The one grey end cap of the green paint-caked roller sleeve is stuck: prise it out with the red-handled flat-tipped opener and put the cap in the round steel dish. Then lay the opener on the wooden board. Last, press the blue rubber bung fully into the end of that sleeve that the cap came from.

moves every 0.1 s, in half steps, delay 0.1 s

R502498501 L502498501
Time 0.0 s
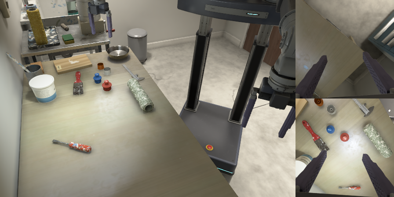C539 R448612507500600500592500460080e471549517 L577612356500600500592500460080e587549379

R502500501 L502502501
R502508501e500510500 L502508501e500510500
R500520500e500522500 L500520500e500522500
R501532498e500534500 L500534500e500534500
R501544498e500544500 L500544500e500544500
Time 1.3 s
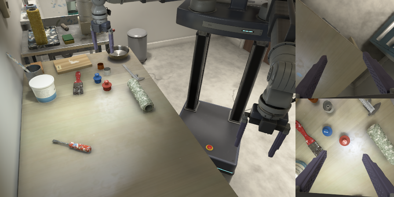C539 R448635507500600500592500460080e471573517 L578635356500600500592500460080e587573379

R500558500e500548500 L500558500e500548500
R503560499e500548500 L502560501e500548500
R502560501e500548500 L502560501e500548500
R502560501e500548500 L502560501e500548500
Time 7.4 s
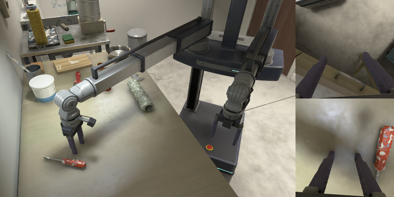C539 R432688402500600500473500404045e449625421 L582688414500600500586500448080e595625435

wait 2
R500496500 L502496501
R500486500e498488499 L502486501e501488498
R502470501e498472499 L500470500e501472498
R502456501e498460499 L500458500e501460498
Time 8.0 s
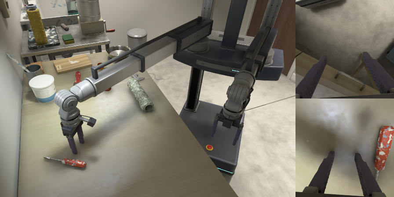C539 R432686401500600500473500404045e449623421 L582686414500600500585500448080e595623435

R502454501e498458499 L502456501e501458498
R502466501e498470499 L502468501e503470499
R502484501
hold
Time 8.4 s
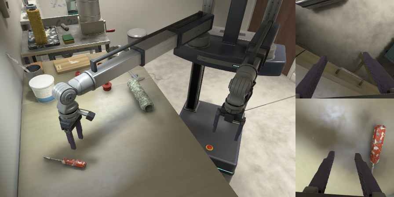C539 R432680402500600500473500404045e449617421 L582679414500600500585500448080e595617435

hold
hold
hold
R499496474493498500494
R495496449485496503500
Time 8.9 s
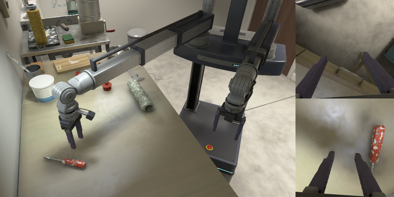C539 R432679401500600500473500404045e449616420 L582679414500600500586499448080e595616435

R494494431481494505500
R493492433481494505500
R494490434481496505500
R493490440481496505500
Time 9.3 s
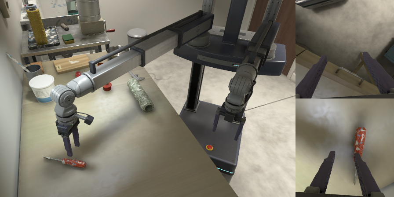C539 R431679390497599489476488404039e449616416 L582679414500600500586499448080e595616435

R497492461486498504500
R498494483
R501496498
hold
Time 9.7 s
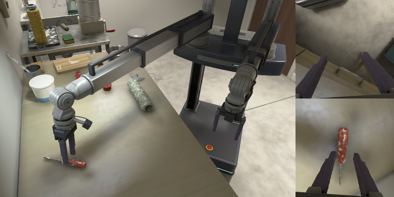C539 R429678381495598480478479405039e449616413 L582679414500600500585499448080e595616435

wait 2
R502498501
R502508501e500510500 L502508501e501510498
R502524501e500526500 L502524501e501526498
R502538501e500540500 L502538501e501540498
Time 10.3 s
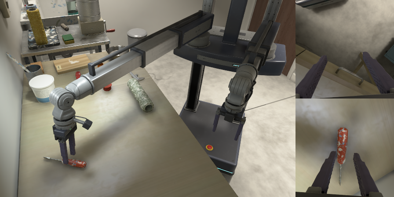C539 R430679381495598480478479405039e449619413 L582680414500600500586500448080e595619435

R500540500e500544500 L500542500e501544498
R500530500e500534500 L500532500e501534498
R502514501
hold
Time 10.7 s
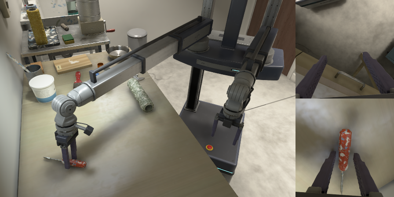C539 R430686381495598480478479405039e449625413 L582687413500600500586500448080e595625435

hold
R502500501
hold
R502500501500500500462
hold
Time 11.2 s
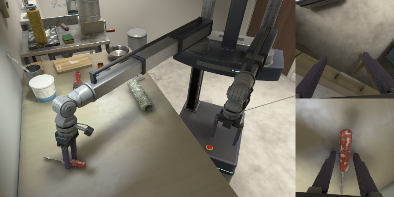C539 R430686381495598480478480405038e449625413 L582688414500600500586500448080e595625435

hold
hold
hold
R499496497497500501500
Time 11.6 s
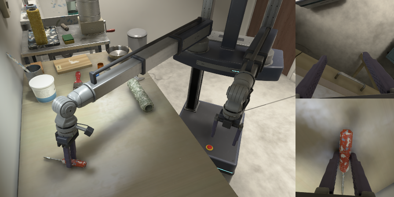C539 R430687382496598481478480404023e449625413 L582688414500600500585499448080e595625435

hold
hold
hold
R502492501 L502492501
R502480501e502482501 L502480501e503482499
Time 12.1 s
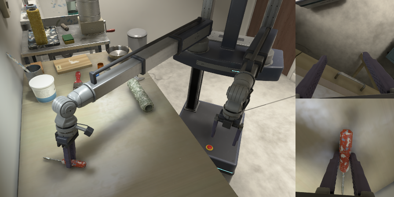C539 R429687381495598480478479405023e449625413 L582688413500600500586499448080e595625435

R502462501e500466500 L502462501e503466499
R502446501e501454503 L502446501e501454498
R502434501e501450505 L501436503e500450500
R502434501e502452508 L501436503e500452500
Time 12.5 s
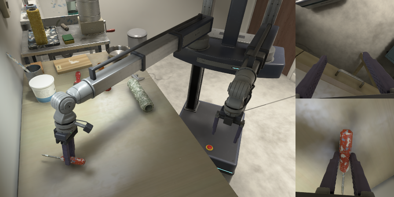C539 R430681381495598480478479405023e449619414 L582682413500600500585500448080e595619435

R502434501e501452505 L500436500e501452498
R502438501e499452502 L500438500e501452498
R502440501e500452500 L502440501e501452498
R499448502e499452495 L502448501e503452499
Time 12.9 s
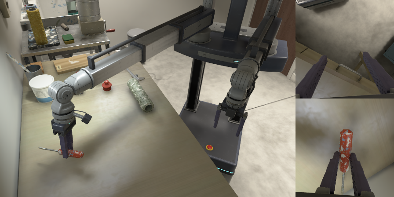C539 R430671381495598478478478405023e449609414 L582672413500600500586500448080e595609435

R502464501e499466495 L502464501e501466498
hold
hold
R500498500
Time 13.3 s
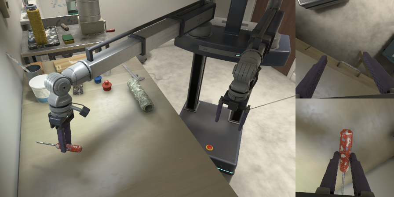C539 R430664381495598480478479405023e449603413 L582665414500600500586500448080e595603435

hold
hold
R492492542494506503500 L467498529500490500500
R483488581487512506500 L434498559500482500500
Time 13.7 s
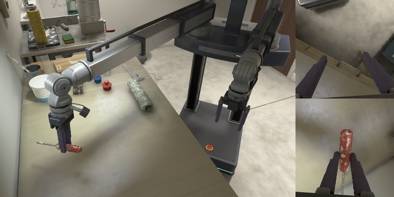C539 R429664383494598479477478405023e449603416 L580665415500600500587500450080e594603437

R479486608483516509500 L413496579500476500500
R480484606485518510500 L413498579499474502500
R478484605485518510500 L414498577501474503500
R479482604484516512500 L415498575502476501500
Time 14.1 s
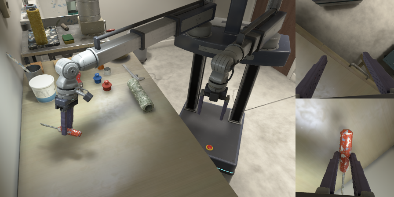C539 R425662404485594469468466412023e452603441 L563665430500600499594500466080e580603449

R480482602484516512500 L415498575502476501500
R478480605486518513500 L412498576502474501500
R478480605487518511500 L414498577501474503500
R479478604487518511500 L413498574500476500500
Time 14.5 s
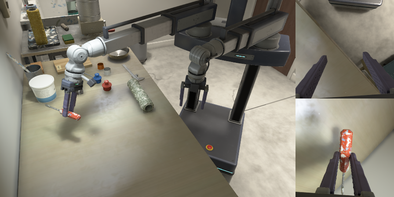C539 R421659422475589463462456419023e455603459 L548665444500600500598500480080e569603458

R478478601486518513500 L415498575500476500500
R478476605487518514500 L412498576502474501500
R478476605487518514500 L415498575501474503500
R479474604487518514500 L416498574501476503500
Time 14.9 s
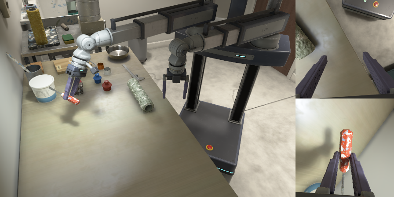C539 R416655443463583458457445428023e459603481 L530665459501600500600499497080e554603470

R478474601487518514500 L416498574502476501500
R478472605487518514500 L412498576502474501500
R479472604489520515500 L413498574500474500500
R479470604489520515500 L415498575500476500500
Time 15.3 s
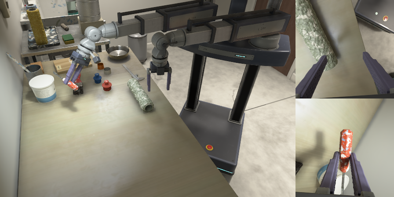C539 R411650464451576456454435439023e464603500 L513665474500600500599500515080e538603481

R478470605489520515500 L415498575502476501500
R478470605489518515500 L415498575501474503500
R480468606491518516500 L413498574501474503500
R481470596492518514500 L420498569500478500500
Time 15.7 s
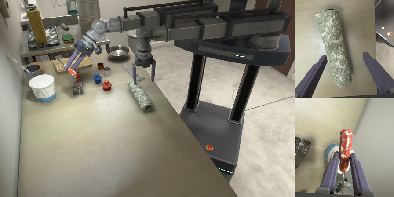C539 R407645485439567458453427451023e468603518 L495665489500600500595500532080e521603493

R490478561494512510500 L449498544500486500500
R495488525 L480498518
hold
L504498498502500501500
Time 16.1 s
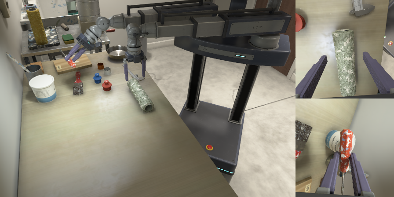C539 R404642496432562461455422456023e471603528 L486665497500600499592500540080e511603501

hold
R503498499
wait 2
R504496498
hold
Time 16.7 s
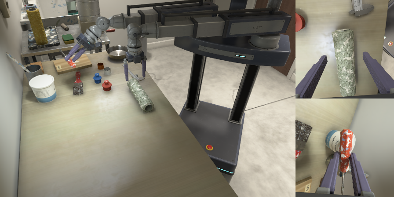C539 R405642496432562461455422456023e471603528 L486665497500600500592500540080e511603501

hold
L501498498
R503498499
hold
R503502499 L503502499
R501512498e500516500 L503514499e500516500
R501530498e498532499 L503530499e500532500
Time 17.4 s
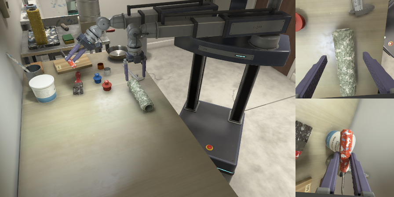C539 R405642496432562461455422456023e472603528 L486666496500600500592500540080e511603501

R501546498e497544498 L501548498e500544500
R503558499e495548497 L500558500e500548500
R503558499e495550497 L500560500e499550502
R503554499e497548498 L502560501e500548500
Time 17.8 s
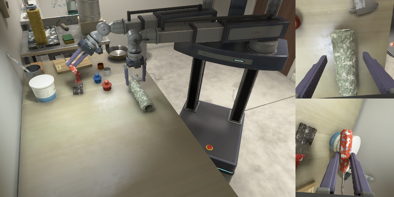C539 R405650495433563461454423456023e471611527 L486673496500600500592500540080e511611501

R503552499e498548499 L503560499e500548500
R501548498e500548500 L503556499e500548500
R500538500e503548502 L501546498e500548500
R500522500e503530502 L501528498e500530500
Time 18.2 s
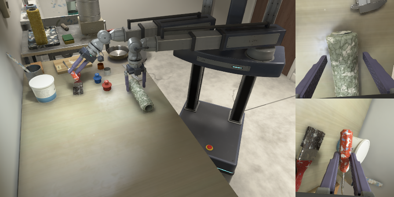C539 R405660495433563461454423456023e471621527 L486683496500600500592500540080e511621501

hold
R503494499
hold
hold
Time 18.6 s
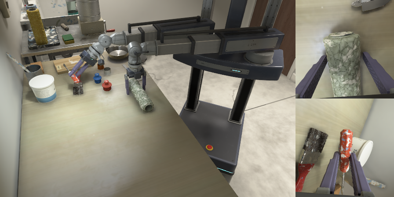C539 R405663495432562461455422456023e472624528 L486687496500600500592500540080e511624501

hold
L502498501500500500460
L502498501500500500460
L500498500500500500460
L501498498
L501498498500500500460
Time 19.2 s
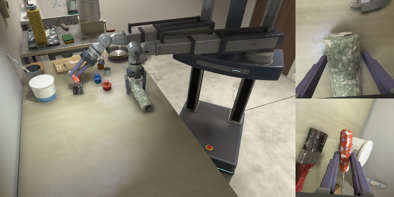C539 R405663495432562461455422456023e472624528 L486687496500600500592500540076e511624501

L503498499500500500460
L503498499500500500490
L503498499500500500490
L501498498500500500490
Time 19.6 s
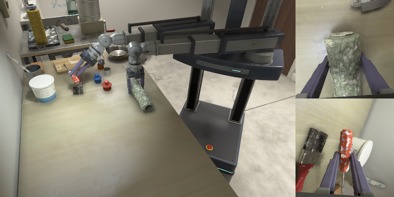C539 R405663495432562461455422456023e472624528 L486687496500600500592500540061e511624501

hold
L500498500
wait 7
L502498501
hold
hold
hold
L501496498
R503486499e500488500 L501486498e502488501
R501470498e500472500 L501470498e502472501
